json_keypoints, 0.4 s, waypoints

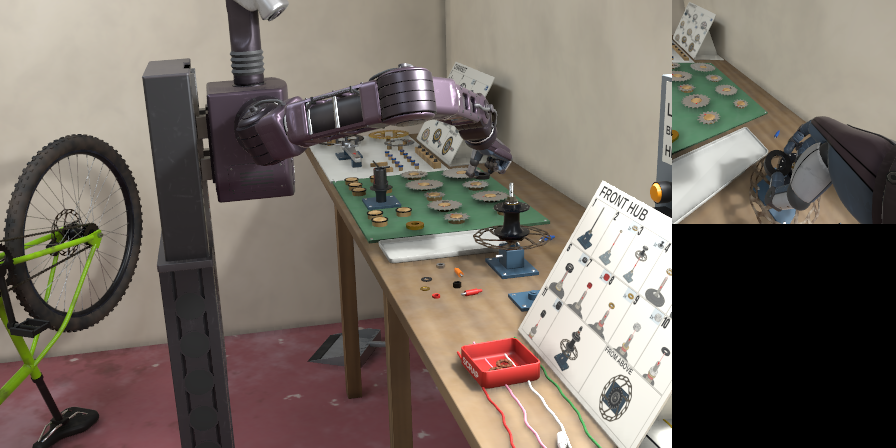R 511 -66 204, -15 35 -93, 93 38 0, 17, tips 14 18 91, 14 58 92, 5 38 54, -9 35 48, -18 35 44. Base. Camera -22 -1746 673, 12 94 -30, 99 -15 -6
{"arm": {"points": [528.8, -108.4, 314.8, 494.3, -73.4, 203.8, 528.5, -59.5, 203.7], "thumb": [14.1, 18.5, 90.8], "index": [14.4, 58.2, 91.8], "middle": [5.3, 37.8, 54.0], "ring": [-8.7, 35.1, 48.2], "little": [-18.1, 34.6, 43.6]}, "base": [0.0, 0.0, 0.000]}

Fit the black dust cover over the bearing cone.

{"arm": {"points": [581.7, -126.2, 311.1, 554.8, -88.8, 199.7, 575.8, -80.5, 199.7], "thumb": [13.4, 19.9, 89.2], "index": [14.7, 53.7, 90.2], "middle": [5.3, 37.3, 54.3], "ring": [-8.0, 34.4, 48.9], "little": [-17.6, 33.8, 44.2]}, "base": [0.0, 0.1, 0.000]}
